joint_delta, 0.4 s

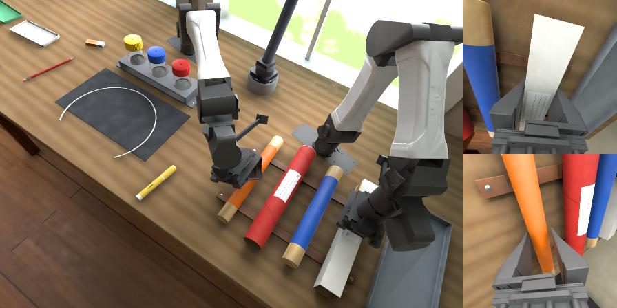R joints 56 60 42 54 69 50, 297 221 30, -9 51 -85, -17 84 52, 42. L joints -47 -1 128 53 91 -36, 186 474 26, 0 1 -100, -19 98 1, 44. Camera 620 388 646, -44 -34 -83, -69 71 8

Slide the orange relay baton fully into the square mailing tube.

R500500500497502500494 L500500500500500500496
